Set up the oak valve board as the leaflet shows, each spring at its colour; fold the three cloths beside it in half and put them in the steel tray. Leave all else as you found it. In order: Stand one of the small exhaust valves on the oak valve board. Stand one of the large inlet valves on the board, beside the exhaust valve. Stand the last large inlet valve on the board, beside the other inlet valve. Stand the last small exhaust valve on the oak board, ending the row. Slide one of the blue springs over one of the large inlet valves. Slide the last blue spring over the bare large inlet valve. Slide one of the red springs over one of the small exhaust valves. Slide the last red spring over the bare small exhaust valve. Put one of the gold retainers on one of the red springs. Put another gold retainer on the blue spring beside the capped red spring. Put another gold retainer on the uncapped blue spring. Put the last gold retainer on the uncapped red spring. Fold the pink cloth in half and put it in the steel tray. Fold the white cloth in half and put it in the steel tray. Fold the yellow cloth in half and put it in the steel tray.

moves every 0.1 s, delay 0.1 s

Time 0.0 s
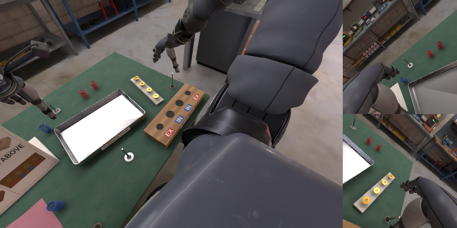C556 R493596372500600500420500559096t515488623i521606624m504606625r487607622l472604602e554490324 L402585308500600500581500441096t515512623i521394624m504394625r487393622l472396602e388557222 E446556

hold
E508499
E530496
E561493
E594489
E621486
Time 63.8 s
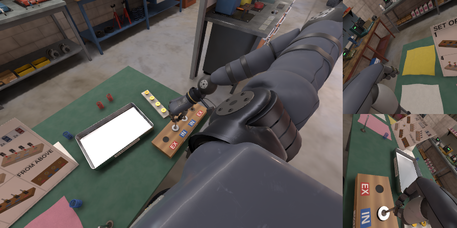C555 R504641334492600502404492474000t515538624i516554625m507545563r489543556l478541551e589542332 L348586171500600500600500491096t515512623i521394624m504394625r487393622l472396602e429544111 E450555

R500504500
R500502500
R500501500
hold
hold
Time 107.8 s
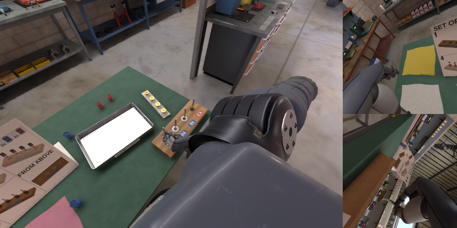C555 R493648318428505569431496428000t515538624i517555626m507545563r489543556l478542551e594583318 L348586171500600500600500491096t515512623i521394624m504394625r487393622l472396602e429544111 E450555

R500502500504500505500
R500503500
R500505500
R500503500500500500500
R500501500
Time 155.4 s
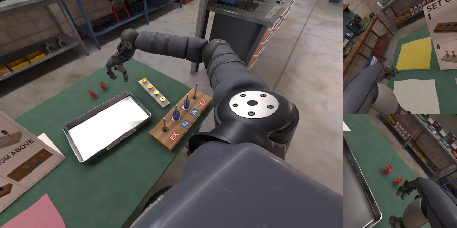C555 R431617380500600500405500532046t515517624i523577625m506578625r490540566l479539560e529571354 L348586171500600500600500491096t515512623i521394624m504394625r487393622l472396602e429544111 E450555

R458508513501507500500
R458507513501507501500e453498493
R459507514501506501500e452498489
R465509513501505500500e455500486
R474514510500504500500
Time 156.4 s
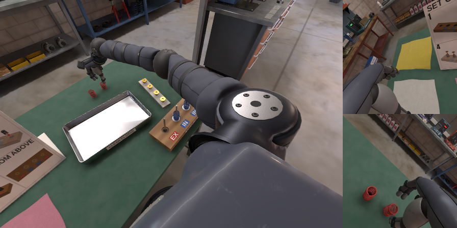C555 R402628390500600499412500547046t515517624i523577625m506578625r490540566l479539560e495573345 L348586171500600500600500491096t515512623i521394624m504394625r487393622l472396602e429544111 E450555

hold
R501503501t500503500i500497500m500497500
R502506501501500499500t500504499i500499500m500498499
R502509501t500502500i500498500m500497500
R501512500t500503500
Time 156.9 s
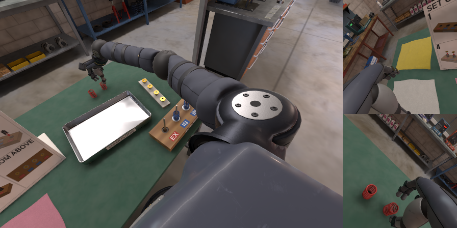C555 R403631391501600501412500547041t515520624i523576625m506575625r490540566l479539560e495574345 L348586171500600500600500491096t515512623i521394624m504394625r487393622l472396602e429544111 E450555

R501514500t500506500i500497500m500497500r500500498l500500498
R500513500t500501500i500499500m500499500r500501500l501500500
R500510500t500498500r500500501
R500506500m500501500r500500501l500500501
R500503500
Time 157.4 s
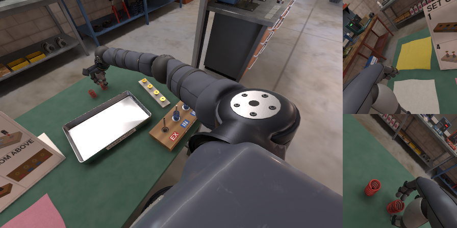C555 R403637391501600500411500547039t515520624i523574625m506574625r490540566l479539560e494577343 L348586171500600500600500491096t515512623i521394624m504394625r487393622l472396602e429544111 E450555

hold
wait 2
Rt500505500i500496500m500495500
hold
Ri500496500
Rt500504500i500496500m500495500
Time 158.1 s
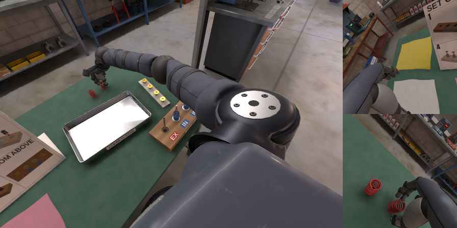C555 R403637391501600500412500547031t515524624i523570625m506570625r490540566l479539560e494577343 L348586171500600500600500491096t515512623i521394624m504394625r487393622l472396602e429544111 E450555

Rt500504500i500496500m500495500
Ri500496500m500495500
Rt499504500i500496500m500495500
Rt499499500i500496500m499500500
Ri500498500m500501500
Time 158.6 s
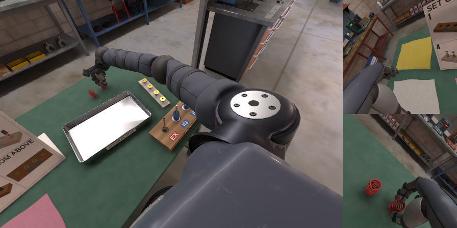C555 R403637391501600501412500547023t515527625i524565625m506565626r490540566l478539560e494577343 L348586171500600500600500491096t515512623i521394624m504394625r487393622l472396602e429544111 E450555

Rt500505499m500498499
Rt501511497i500499499m500495498r500500497l500500497
Rt501508499m500496499l501500497
Rr500500497
Ri499497500m500496499r500500497l501501498
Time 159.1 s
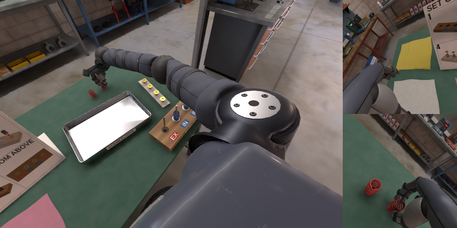C555 R403637391501600500412500547022t516528624i524565625m506564625r490540563l479539557e494577343 L348586171500600500600500491096t515512623i521394624m504394625r487393622l472396602e429544111 E450555

Rr500500497l500500498
Rt500507498i499497499r500500497l500500498
Rr500500497l500500498
Rl500501498
hold
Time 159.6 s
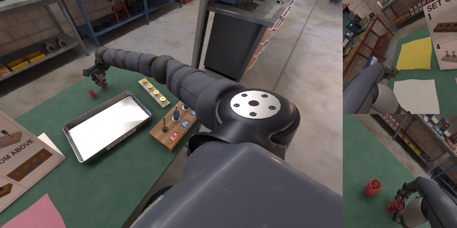C555 R403637391501600501412500547022t516528624i523565625m506564625r490540559l479540554e494577343 L348586171500600500600500491096t515512623i521394624m504394625r487393622l472396602e429544111 E450555

Rr500501498l500501498
hold
hold
Rr499502499
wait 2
R501493500
R502484500
R504475500
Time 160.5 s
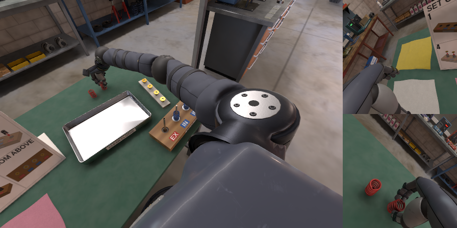C555 R403635391501600500412500547022t516528624i523565625m506564625r490543557l478541552e495576344 L348586171500600500600500491096t515512623i521394624m504394625r487393622l472396602e429544111 E450555

R507470499
R514470498500499500500
R523475496499497500500e532489515
R533483495499496500500m500496498
R540489494500495500500t500508498m500495498l500501500
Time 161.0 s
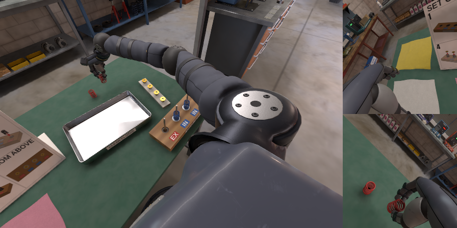C555 R411621390500600501410500544022t516528624i523565625m506564625r490543557l478541552e510571351 L348586171500600500600500491096t515512623i521394624m504394625r487393622l472396602e429544111 E450555

R542492493499494500500t500509498i500496499l500501499
R542492493499494500500r500501499
R542492492499494500500
R543492492499494500500
R543493493499494500500
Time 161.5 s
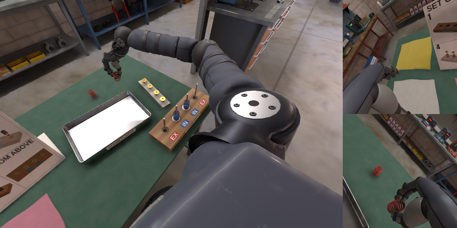C555 R434616385500600501406500535021t516528624i524565625m506564625r490543556l478542551e536570354 L348586171500600500600500491096t515512623i521394624m504394625r487393622l472396602e429544111 E450555

R542492493499494500500
R542492493499494499500
R543492493499494499500
R542492493500494500500
R542492493500494500500
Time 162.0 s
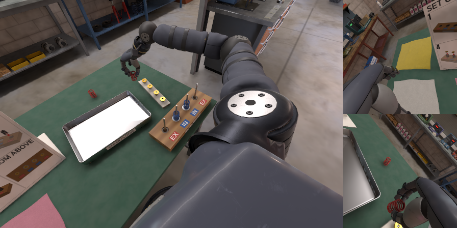C555 R459611381500600501403500523021t516528624i524565625m506564625r490543556l478542551e558564351 L348586171500600500600500491096t515512623i521394624m504394625r487393622l472396602e429544111 E450555

R542492493499494500500
R542492493499494500500
R542491494499494500500
R542492493499494500500
R542492493499494500500
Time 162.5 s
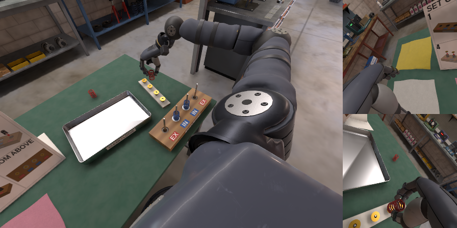C555 R480607378500600500401500513021t516528624i524565625m506564625r490543556l478542551e578555342 L348586171500600500600500491096t515512623i521394624m504394625r487393622l472396602e429544111 E450555

R542492493500494500500
R542492493500494500500
R542492493499495499500e524485477
R542493492499495499500
R542495490500496500500
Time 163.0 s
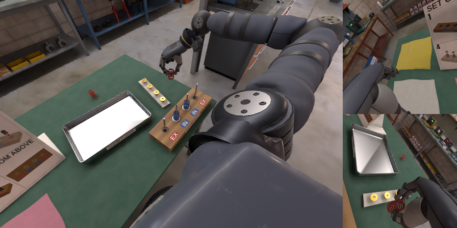C555 R503603374500600500400500503021t516528624i524565625m506564625r490543556l478542551e593545329 L348586171500600500600500491096t515512623i521394624m504394625r487393622l472396602e429544111 E450555

R542498488501497500500
R540499486502497500500
R535500487502498500500
R529501490501499500500
R520503494501499500500
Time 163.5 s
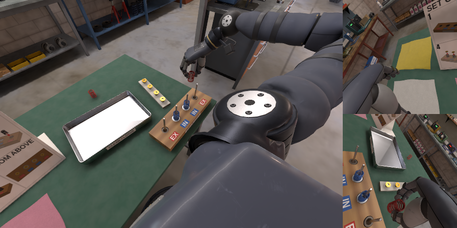C555 R524602367499600504400499498021t516528624i524565625m506564625r490543556l478542551e603538313 L348586171500600500600500491096t515512623i521394624m504394625r487393622l472396602e429544111 E450555

R512506496
R506504498
hold
R500500500
hold
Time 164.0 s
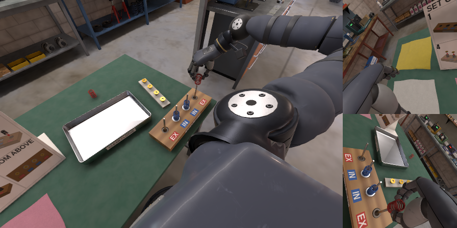C555 R529603366499600504400499497021t516528624i524565625m506564625r490543556l478542551e604538310 L348586171500600500600500491096t515512623i521394624m504394625r487393622l472396602e429544111 E450555

hold
R500503501499500499500
R499507502498500499500
R499511501498500499500
R500514501
R501516500
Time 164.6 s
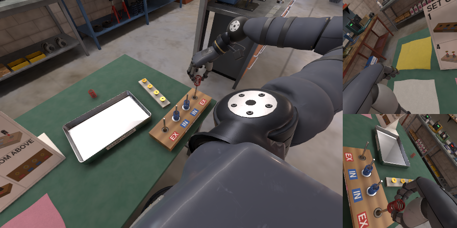C555 R529608366500600502400501497021t516528624i524565625m506564625r490543556l478542551e603538312 L348586171500600500600500491096t515512623i521394624m504394625r487393622l472396602e429544111 E450555

R501518500
R500519500
R500519500
R500519500
R500519499
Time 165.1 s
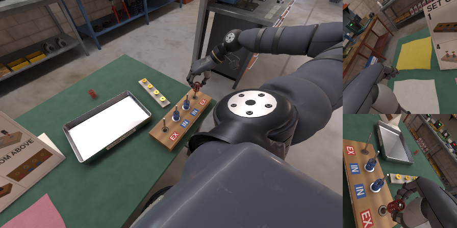C555 R529617366500600502400501497021t516528624i524565625m506564625r490543556l478542551e602540315 L348586171500600500600500491096t515512623i521394624m504394625r487393622l472396602e429544111 E450555

R500516499
R500513500
R500510500
R500507500
hold
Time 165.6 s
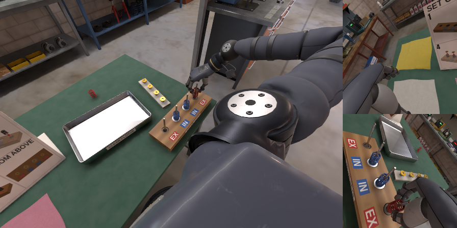C555 R529625366500600502400500497021t516528624i524565625m506564625r490543556l478542551e601542317 L348586171500600500600500491096t515512623i521394624m504394625r487393622l472396602e429544111 E450555

hold
hold
R500500500
R500501500
R500503500
R500503501
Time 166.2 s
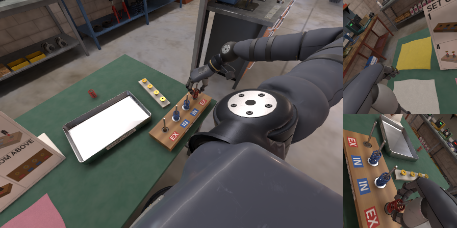C555 R529626366500600502400500497021t516528624i524565625m506564625r490543556l478542551e601542318 L348586171500600500600500491096t515512623i521394624m504394625r487393622l472396602e429544111 E450555

R499503501
R499504500
R500504500
R500503500
hold
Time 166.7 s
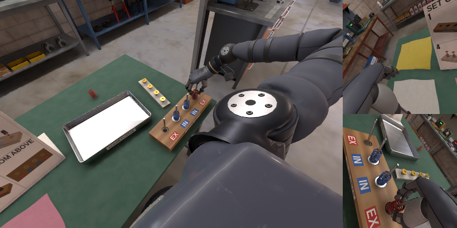C555 R529628366500600502400500497021t516528624i524565625m506564625r490543556l478542551e600542319 L348586171500600500600500491096t515512623i521394624m504394625r487393622l472396602e429544111 E450555

hold
hold
Rt500505499i500498500m500497499
Rt500499500i500499500m500499500
Rt500498500i500502500m500502500
Rt500497500i500503500m500503500
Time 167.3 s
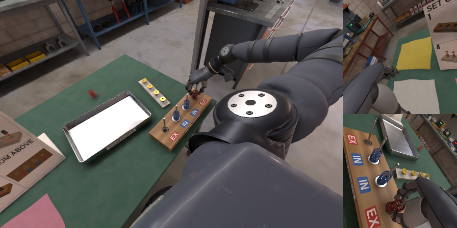C555 R529628366500600502400500497024t516526624i524565625m506565625r490543556l478542551e600542319 L348586171500600500600500491096t515512623i521394624m504394625r487393622l472396602e429544111 E450555

Rt500497500i500505500m500504500
Rt500493500i500508500m500509500r500499502l500499501
Rt500492500i500508500m500510500r500498505l501497503
Ri500506500r500499504l500499504
Ri500504500m500504500r500497504l501499503
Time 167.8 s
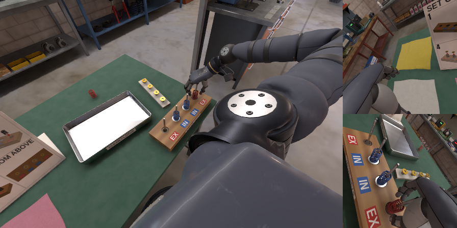C555 R529628366500600502400500497043t515518624i524575625m506576625r490542560l478540554e600542319 L348586171500600500600500491096t515512623i521394624m504394625r487393622l472396602e429544111 E450555

Rr500498504l501499505
hold
Rl500500504
Rr500500502l500500502
hold
hold
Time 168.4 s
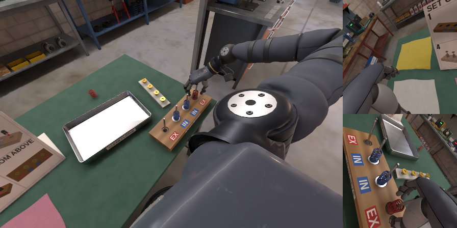C555 R529628366500600502400500497045t515517624i524577625m506577625r490539565l478539559e600542319 L348586171500600500600500491096t515512623i521394624m504394625r487393622l472396602e429544111 E450555

R500493500r500501501
R500484500
R501475500
R500468499
R498463500
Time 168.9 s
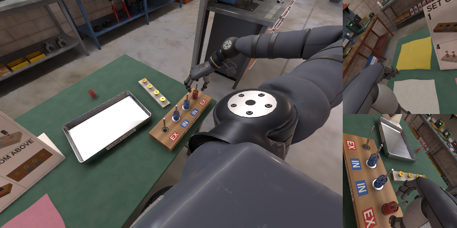C555 R529618366500600502400500497046t516517624i524577625m506577625r490540566l479539560e602540315 L348586171500600500600500491096t515512623i521394624m504394625r487393622l472396602e429544111 E450555

R494463503
R482473511500500500500
R470485518
R463494517500501500500
R461498514500502500500
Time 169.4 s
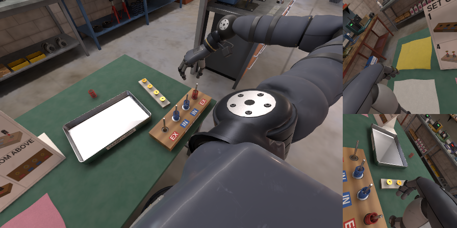C555 R515605373501600502400501498046t516517624i524577625m506577625r490540566l479539560e598541322 L348586171500600500600500491096t515512623i521394624m504394625r487393622l472396602e429544111 E450555

R459501507500503500500
R457504502500505500500
R456506499500505501500
R457506500500505501500
R457506501501505500500
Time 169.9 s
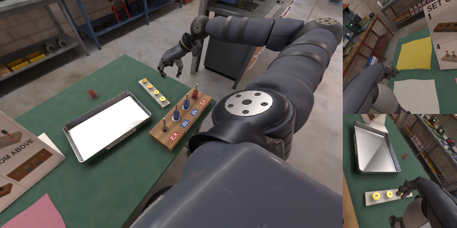C555 R494608374500600501400500505046t516517624i524577625m506577625r490540566l479539560e586549336 L348586171500600500600500491096t515512623i521394624m504394625r487393622l472396602e429544111 E450555

R457506500501505500500
R457506499500505501500
R457506500500504501500
R457506500500504500500
R457505500500505500500
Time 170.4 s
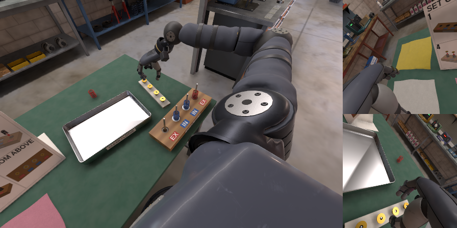C555 R470611374501600501401501514046t516517624i524577625m506577625r490540566l479539560e569560347 L348586171500600500600500491096t515512623i521394624m504394625r487393622l472396602e429544111 E450555

R457505500501505501500e465513514
R457506500501505500500e462510513
R457506500500505500500
R457506500500505501500
R457506500500505501500
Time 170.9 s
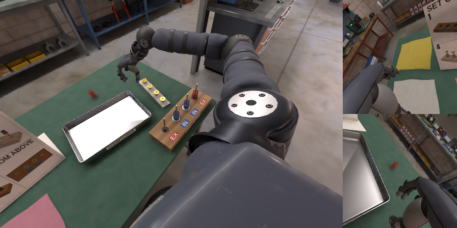C555 R444615374500600501403500525046t516517624i524577625m506577625r490540566l479539560e548567353 L348586171500600500600500491096t515512623i521394624m504394625r487393622l472396602e429544111 E450555

R457506499500505500500
R457506499501505500500
R457506500501504500500
R458506500500504500500
R458506500500505501500
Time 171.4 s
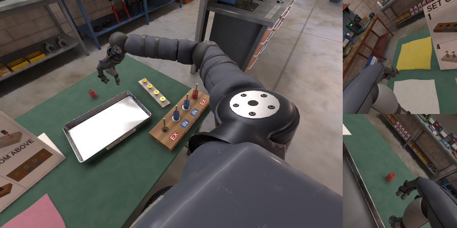C555 R423618374501600500405501532046t516517624i524577625m506577625r490540566l479539560e524572354 L348586171500600500600500491096t515512623i521394624m504394625r487393622l472396602e429544111 E450555

R457506500501505501500
R457506500501505501500
R457506500501505500500
R459507501500505500500
R468511502e464498485
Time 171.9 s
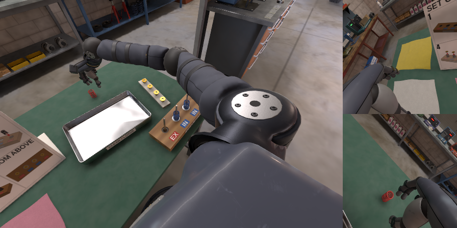C555 R397622374501600499409501541046t516517624i524577625m506577625r490540566l479539560e499573347 L348586171500600500600500491096t515512623i521394624m504394625r487393622l472396602e429544111 E450555

R479515503501502501500
R489514504
R496513503
R499507502
hold
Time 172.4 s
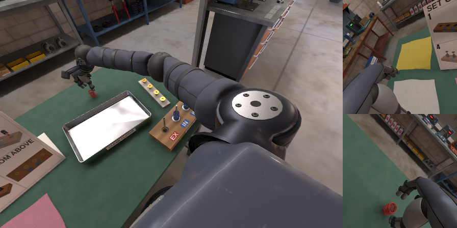C555 R393628375500600500409500542046t516517624i524577625m506577625r490540566l479539560e491574342 L348586171500600500600500491096t515512623i521394624m504394625r487393622l472396602e429544111 E450555

R500500500
hold
Rt499502500i500497500m500497500
R500503500t500504499i499499500m500498499
R500506500t500502500i500498500m500498500
R499510500t500503500i500499500m500499500
R499513500t500506500i500497500m500497500r500500498l500501498
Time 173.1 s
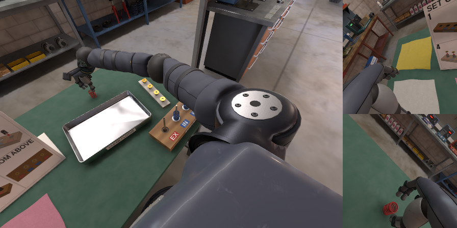C555 R392631375500600501409500542040t515520624i524575625m506575625r490540566l479539560e491576342 L348586171500600500600500491096t515512623i521394624m504394625r487393622l472396602e429544111 E450555

R500514499t500501500i500499500m500499500r500499500l501500500
R500513500t500498500r500500501
R501510501m500501500l500500501
R501506500
R500503500
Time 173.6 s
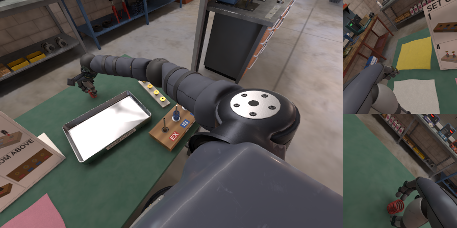C555 R392637375500600500409500542039t515520624i524574625m506574625r490540566l479539560e490578340 L348586171500600500600500491096t515512623i521394624m504394625r487393622l472396602e429544111 E450555

hold
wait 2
Rt500505500i500496500m500496500
hold
Ri500496500m500496500
Rt500504500i500496500m500496500
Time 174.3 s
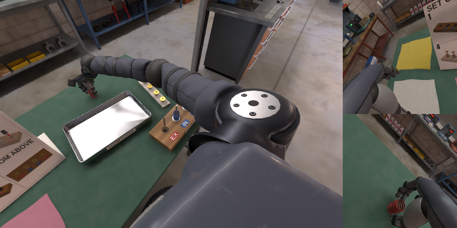C555 R392637375500600500409500542032t515523624i524571625m506571625r490540566l478539560e490579340 L348586171500600500600500491096t515512623i521394624m504394625r487393622l472396602e429544111 E450555

Rt500503500i500496500m500496500
Rt500503500i500496500m500496500
Rt500504500i500496500m500496500
Ri500496500m500496500
Rt500499500i500496500m500495500
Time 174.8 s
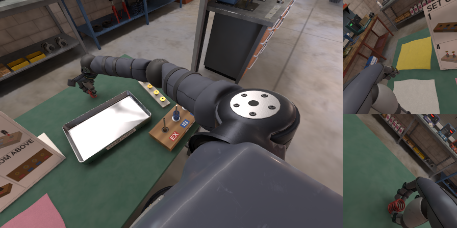C555 R392637375500600500409500542023t515527625i524565625m506565625r490540566l478539560e490578340 L348586171500600500600500491096t515512623i521394624m504394625r487393622l472396602e429544111 E450555

Rt500501500i499500500m500499500
Rt500507498i499499499m500499499r500500499l501500499
Rt501513497i499498499m500498498r500500497l501500497
Ri500497499m500497498
Rt500509498i500496499m500495498r500500497
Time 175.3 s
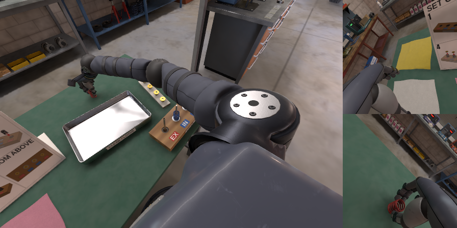C555 R392637375500600500409500542021t515529624i523565625m506565625r490540565l479539558e490578340 L348586171500600500600500491096t515512623i521394624m504394625r487393622l472396602e429544111 E450555

Ri500495499r500500497l501500498
Rl501500498
Rr500500497l500500498
Rr500500497l500500498
hold
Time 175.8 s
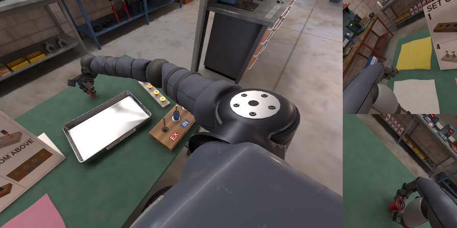C555 R392637375500600500409500542021t515529624i524564625m506565625r490540560l479539554e490579340 L348586171500600500600500491096t515512623i521394624m504394625r487393622l472396602e429544111 E450555

Rr500501497l500501498
hold
hold
Rt501509498r500501499l500501499
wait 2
R500498500r499501499l500501499 L500498500
R500492500e500491500 L500493500e500492500
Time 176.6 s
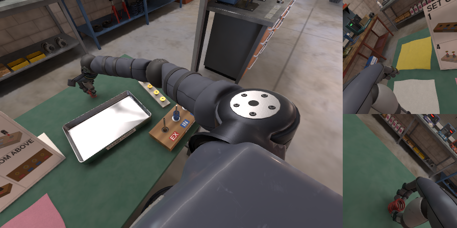C555 R392637375500600500409500542021t515529624i524564625m506565625r490542557l478541551e490578340 L348585171500600500600500491096t515512623i521394624m504394625r487393622l472396602e429544111 E450555

R500484500e500482500 L500485500e500483500
R501477500e500478500 L501478500e500479500
R501474500e501477501 L501473499e500478500
R501475500e500477501 L501474500e500479500
R500477500e500478500 L500478500e500479500
